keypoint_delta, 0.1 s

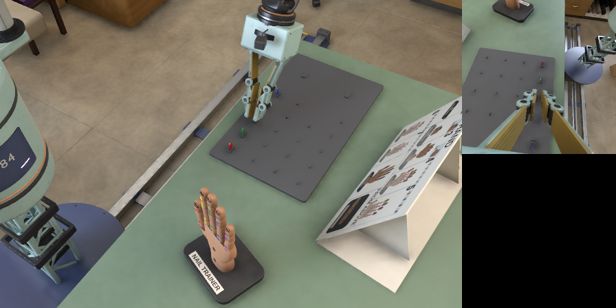R 20 913 885, -22 93 -31, -82 0 57, 14. Base. Camera 968, -4 78 63, 100 5 0

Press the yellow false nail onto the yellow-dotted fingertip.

R499502499502500500502500500
